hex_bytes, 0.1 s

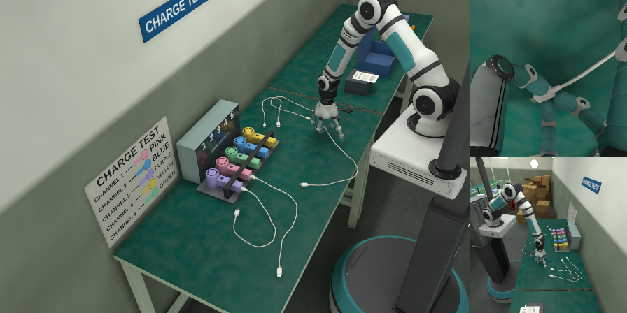R 319 1187 1529, 0 100 0, -95 0 -32, 11, tips 0 -14 132, 98 -32 140, 8 11 132, -8 11 133, -95 -31 142. Base. Camera 1218, -5 65 76, 100 7 0

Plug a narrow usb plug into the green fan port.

8098177BF8028017F2FFF8008117F47DE80B8197FA7EF7F780B7F27F4800800800800800800
